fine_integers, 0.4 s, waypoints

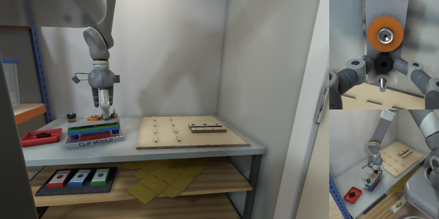R 541 -5 114, 3 1 -100, 97 24 3, 26, tips 0 -27 175, 30 119 162, 0 23 177, -30 122 160. Camera -124 -149 292, 96 -14 -25, -15 -99 1
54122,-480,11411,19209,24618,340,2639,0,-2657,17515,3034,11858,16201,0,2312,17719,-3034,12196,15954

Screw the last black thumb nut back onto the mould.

54082,-385,11707,19208,24619,341,1012,0,-1739,17333,3034,11375,16545,0,1063,17379,-3034,11889,16207
